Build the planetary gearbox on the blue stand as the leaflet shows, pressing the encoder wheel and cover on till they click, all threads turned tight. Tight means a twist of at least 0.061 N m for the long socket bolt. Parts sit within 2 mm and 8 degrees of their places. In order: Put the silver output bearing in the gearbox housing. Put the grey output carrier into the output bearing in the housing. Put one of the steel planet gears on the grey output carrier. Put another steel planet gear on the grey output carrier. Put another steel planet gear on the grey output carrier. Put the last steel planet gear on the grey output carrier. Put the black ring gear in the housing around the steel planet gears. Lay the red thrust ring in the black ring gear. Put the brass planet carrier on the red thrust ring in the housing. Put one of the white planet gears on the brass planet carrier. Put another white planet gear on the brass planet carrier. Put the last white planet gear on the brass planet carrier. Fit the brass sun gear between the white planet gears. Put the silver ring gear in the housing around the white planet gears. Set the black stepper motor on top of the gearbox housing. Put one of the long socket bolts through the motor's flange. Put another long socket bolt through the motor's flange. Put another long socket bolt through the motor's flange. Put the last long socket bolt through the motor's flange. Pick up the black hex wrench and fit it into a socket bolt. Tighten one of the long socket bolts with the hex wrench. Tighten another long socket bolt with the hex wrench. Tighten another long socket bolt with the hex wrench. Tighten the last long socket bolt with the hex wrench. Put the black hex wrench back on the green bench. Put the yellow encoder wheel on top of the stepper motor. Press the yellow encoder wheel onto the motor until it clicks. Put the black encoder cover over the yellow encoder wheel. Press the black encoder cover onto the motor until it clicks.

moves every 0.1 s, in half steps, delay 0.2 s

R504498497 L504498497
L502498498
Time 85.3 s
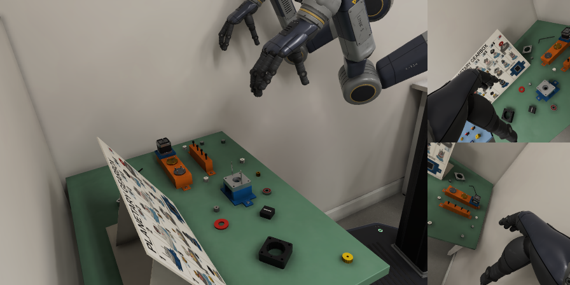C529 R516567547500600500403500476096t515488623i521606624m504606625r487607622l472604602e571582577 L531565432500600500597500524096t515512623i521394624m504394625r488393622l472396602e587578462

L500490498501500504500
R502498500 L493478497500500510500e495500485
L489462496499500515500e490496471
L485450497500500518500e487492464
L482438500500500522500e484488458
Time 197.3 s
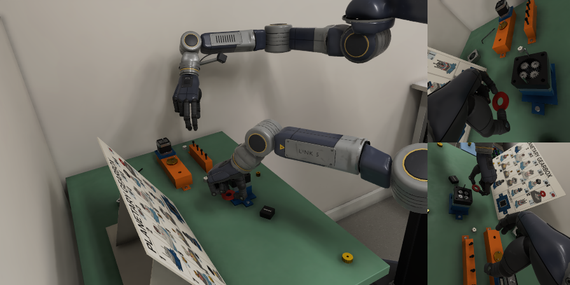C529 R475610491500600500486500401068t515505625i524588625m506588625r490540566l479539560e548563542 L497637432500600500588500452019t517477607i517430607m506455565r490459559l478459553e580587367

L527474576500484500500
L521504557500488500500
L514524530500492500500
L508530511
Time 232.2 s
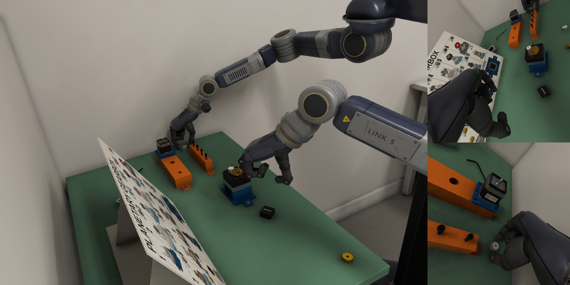C529 R459648524500600500402500481014t515526625i515567626m506544574r490540566l478539560e556571546 L519610404500600500588500452027t516482607i516424608m506456574r490460566l478461560e596582339

Rt500506500i500493500
Rt500507500
Ri501492500
Rt500505500i501492500
Rt500505500i501492500
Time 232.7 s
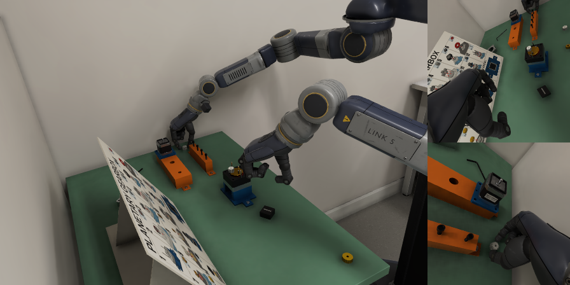C529 R459648524500600500402500481007t515530625i515562626m506544574r490540566l478539560e556571546 L519610404500600500588500452027t516482607i516424608m506456574r490460566l478461560e596581339

Rt501503499i501495498
Rt501506498i501493497m500500498r500500498l501501498
Rm500500497r500500497
Ri501495498m500500497r500500497l501500497
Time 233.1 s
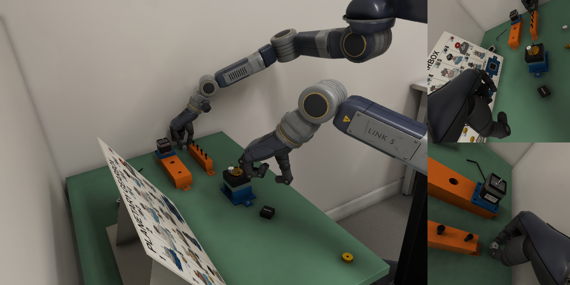C529 R459648524500600500402500481003t515533625i516557627m506544574r490540566l478539560e556571546 L519610404500600500588500452027t516482607i516424608m506456574r490460566l478461560e596581339

Rm500500497r500500497l500500498
hold
Ri501494498m500500497r500501497l500500498
hold
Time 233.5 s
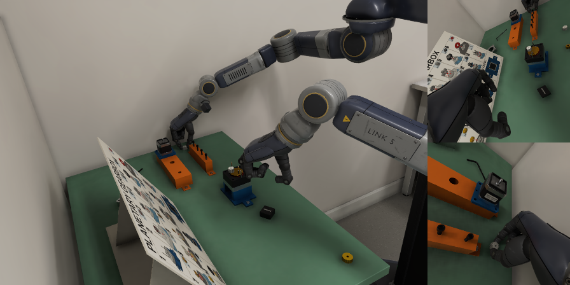C529 R459649524500600500402500481002t515533625i516558626m506544571r490540563l479539557e556571546 L519610404500600500588500452027t516482607i516424608m506456574r490460566l478461560e596581339

R502496500
R504486497
R505474495
R510458488500498502500
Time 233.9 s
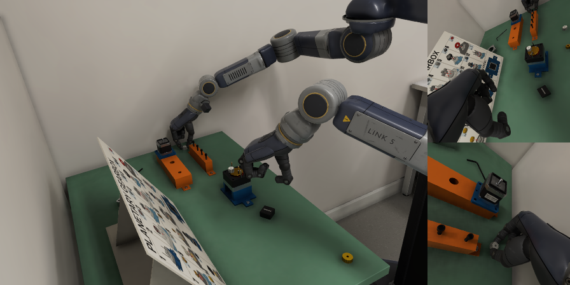C529 R459648524500600500402500481002t515533625i516557626m506544568r490541560l479540555e556571546 L519610404500600500588500452027t516482607i516424608m506456574r490460566l478461560e596581339

R516440478500494502500
R524422465500492500500e511446512
R531412451500492498500e513436512
R541416437500492498500e509436506
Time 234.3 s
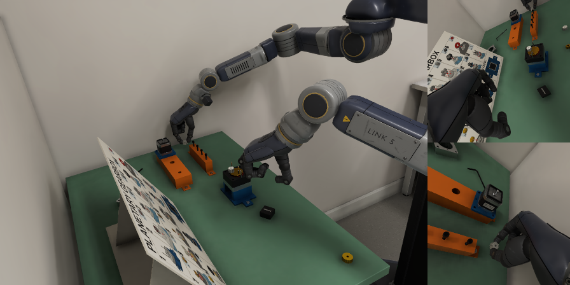C529 R460640521499600501402499479002t515533625i516557626m506544568r490541560l479539555e558566548 L519610404500600500588500452027t516482607i516424608m506456574r490460566l478461560e596581339

R547424430500492500500e511442504
R550438423498492500500e510444500
R554452414498490498500
R558468409500490498500
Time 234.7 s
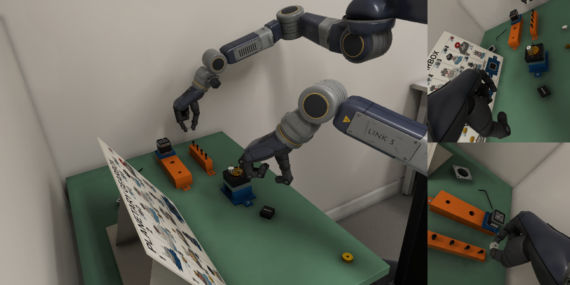C529 R468622509499600501404500473002t515533625i516557626m506544568r490541560l479539555e561552551 L519610404500600500588500452027t516482607i516424608m506456574r490460566l478461560e596582339

R559478407500492500500
R561490404500492500500e480470482
R560498403500492500500e471478477
R561504404500492500500e464492474
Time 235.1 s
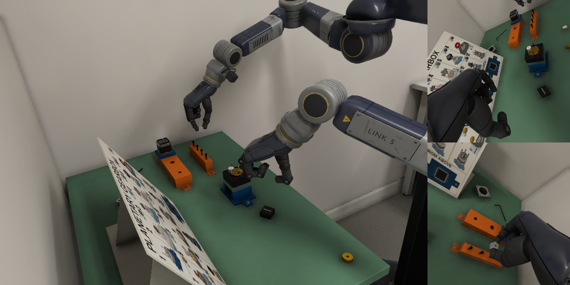C529 R480615489500600500406500467002t515533625i516557626m506544568r490541560l479539555e562543549 L519610404500600500588500452027t516482607i516424608m506456574r490460566l478461560e596582339

R561510404500492498500e460500475
R561516404500492498500e451512467
R559522407500492498500e446522462
R553526418498494500500e447532459
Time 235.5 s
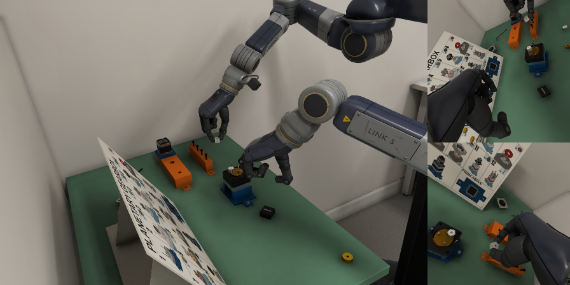C529 R493616469500600501408500461002t515533625i516557626m506544568r490541560l479539555e555540544 L519610404500600500588500452027t516482607i516424608m506456574r490460566l478461560e596581339

R544530434498494500500e453532460
R528528458500496500500
R516522478
R508512490
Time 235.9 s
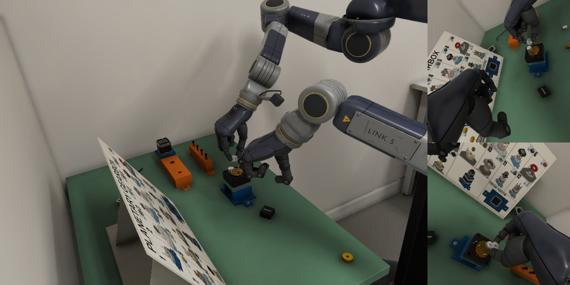C529 R504622451500600500410500456002t515533625i516557626m506544568r490541560l479539555e544546536 L519610404500600500588500452027t516482607i516424608m506456574r490460566l478461560e596581339

hold
hold
hold
hold
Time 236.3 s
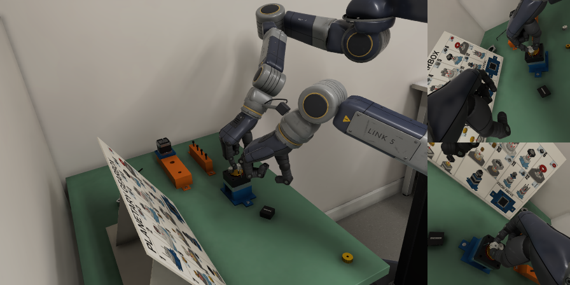C529 R506625448500600500410500456002t515533625i516557626m506544568r490541560l479539555e541549534 L519610404500600500588500452027t516482607i516424608m506456574r490460566l478461560e596581339

hold
R500498502
hold
Rt502506498i500495498m500500499l500501499
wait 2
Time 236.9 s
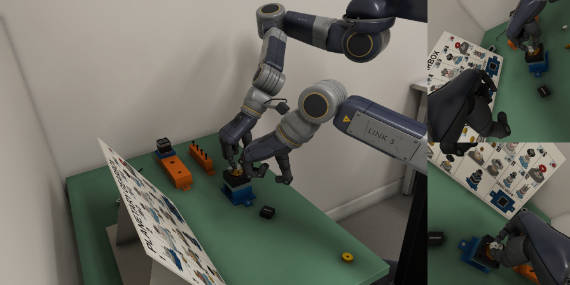C529 R505625448500600500410500456002t515533625i516557626m506544568r490541560l479540555e542549534 L519610404500600500588500452027t516482607i516424608m506456574r490460566l478461560e596581339

R502504500502500500500
R500510498506500499500
R500508498
R502504500
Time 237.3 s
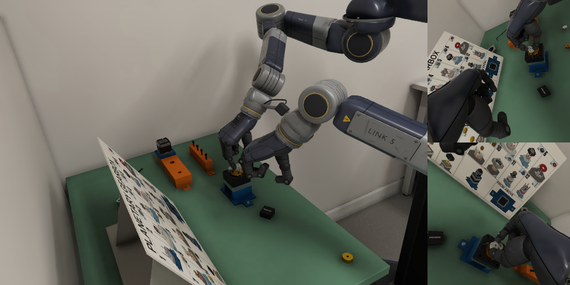C529 R505626448500600501410501456002t516533624i516558626m506544567r490541560l478540554e541549534 L519610404500600500588500452027t516482607i516424608m506456574r490460566l478461560e596581339

R504500499
R504500499
hold
R502500500
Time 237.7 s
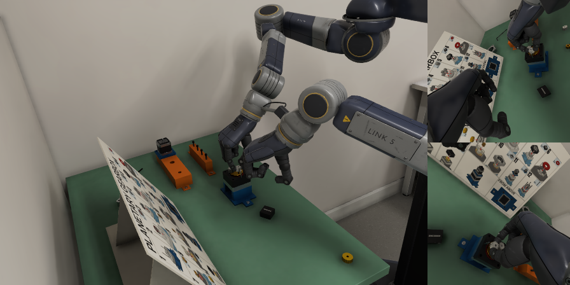C529 R505627448501600503410502456002t516533624i516558626m506544567r490541560l478540554e540549533 L519610404500600500588500452027t516482607i516424608m506456574r490460566l478461560e596581339

R502500500
R502500500
R502500500
R502502500
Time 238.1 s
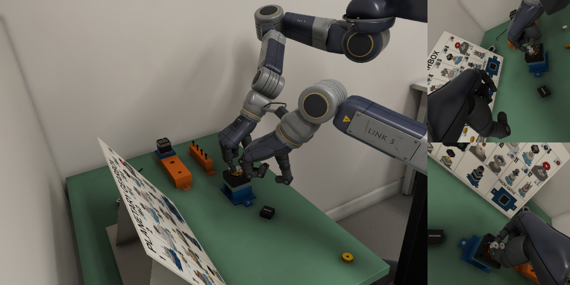C529 R505627448501600503410502456002t516533624i516558626m506544567r490541560l478540554e540550533 L519610404500600500588500452027t516482607i516424608m506456574r490460566l478461560e596581339

Rt500505499i501494499
hold
hold
hold
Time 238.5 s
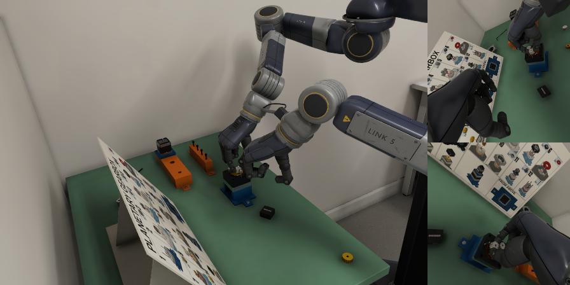C529 R505628448501600503410502456002t516533624i516558626m506544567r490541560l478540554e540550533 L519610404500600500588500452027t516482607i516424608m506456574r490460566l478461560e596581339

R504502499
R504506499
R502506500
hold
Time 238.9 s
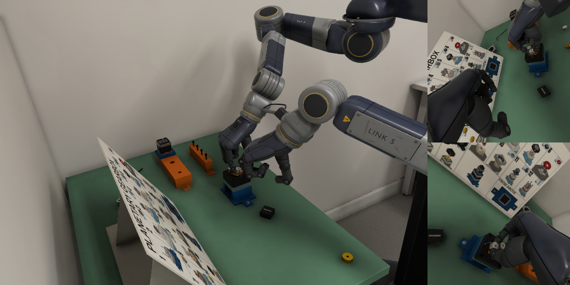C529 R505628448501600503410502456003t516533624i516558626m506544567r490541560l478540554e540550533 L519610404500600500588500452027t516482607i516424608m506456574r490460566l478461560e596581339

hold
hold
hold
Rt500506498i501495498
Rt500503499i500498499
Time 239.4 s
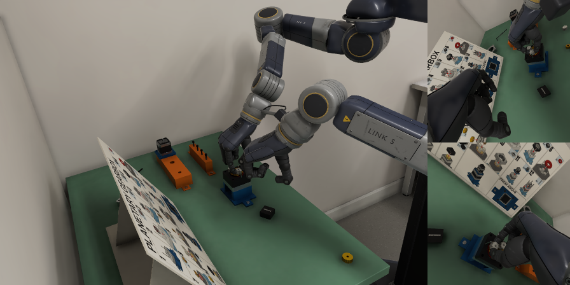C529 R505629448501600503410502456003t515533624i516558626m506544567r490541560l478540554e540551533 L519610404500600500588500452027t516482607i516424608m506456574r490460566l478461560e596581339

Rt500499500i500501500
Rt501498500i500501500
Rt501497500i500503500
Rt500496500i499504500
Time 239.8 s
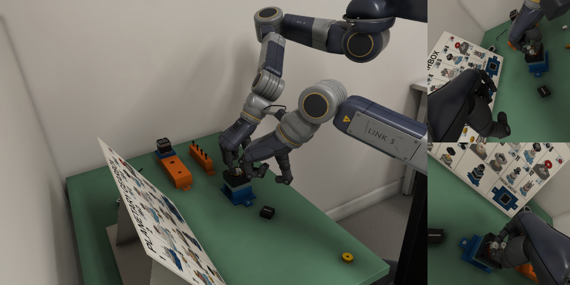C529 R505629448501600503410502456004t515532624i516559626m506544567r490541560l478540554e540551533 L519610404500600500588500452027t516482607i516424608m506456574r490460566l478461560e596581339

Ri499506500m500500502r500500502l500500501
Rt499500500i499504500m500499503r500499503l500500502
Rm500498504r500499504l500500503
Rm500499504r500499503l500500502
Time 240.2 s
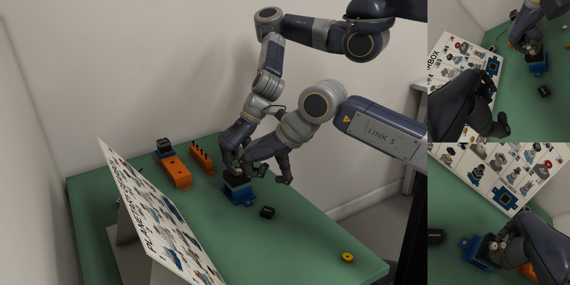C529 R505629448501600503410502456010t515528624i515563626m507544568r490541561l478540555e540551533 L519610404500600500588500452027t516482607i516424608m506456574r490460566l478461560e596581339

Ri500500499r500500502l500500502
Rr500500502
Ri500499500m500501502
Rl501499502
R504492499 L509498502
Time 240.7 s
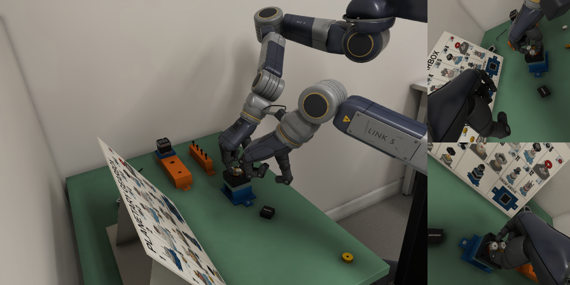C529 R505629448501600503410502456009t515530624i515564625m507543573r490540565l478540558e540551533 L519610404500600500588500452027t516482607i516424608m506456574r490460566l478461560e596581339

R504482499l500499501 L518498507
R503474506500496500500 L533500514
R504472511500492500500 L549500523
R508478529500480500500e534464530 L558500527
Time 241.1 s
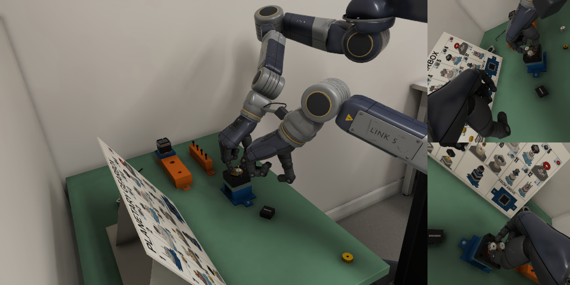C529 R505627448501600503411502455009t515530624i515564626m507543574r490540566l479539560e540550533 L521610405500600500588500452027t516482607i516424608m506456574r490460566l478461560e596582339

R508486551500464498500l501500500e556454544 L558498527
R509496566500456498500e568468554 L547498521
R509502566498458500500e565498550 L529498513
R508508562498460500500e558514544 L518500509
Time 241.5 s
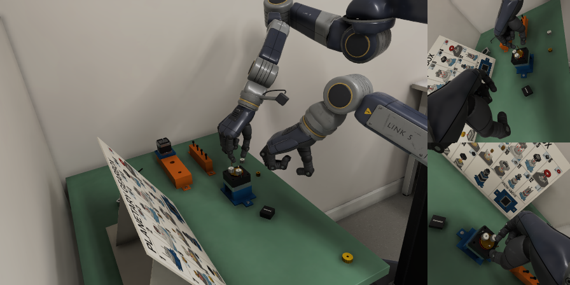C529 R506623457501600503421503439009t515530624i515564626m507543574r490540566l479539560e548542539 L533610411499600500588501452027t516482607i516424608m506456574r490460566l478461560e599584338

R505516558498458500500e551540541
R507520556500456500500e549570539
R508524553500454500500 L504500499
R508528553500448500500
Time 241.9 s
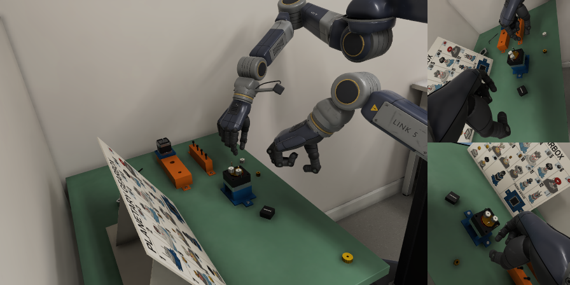C529 R507626470500600502443502418009t515530624i515564626m507543574r490540566l479539560e562545550 L536610412500600500588500452027t516482607i516424608m506456574r490460566l478461560e600584337

R508532553500444500500
R508536551498444500500e506556499
R508538551498444500500
R508542551500446500500
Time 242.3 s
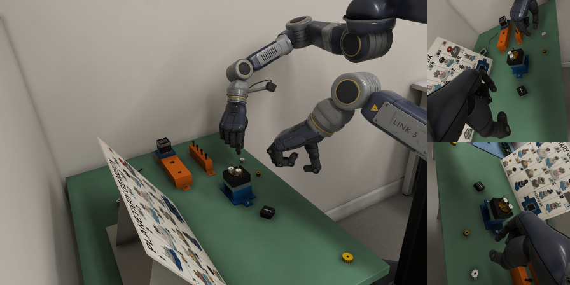C529 R509632482500600501478501402009t515530624i515564626m507543574r490540566l479539560e570563555 L536610412500600500588500452027t516482607i516424608m506456574r490460566l478461560e600585337

R508538543500454500500
R506528531500466500500
R503516518502480500500
hold
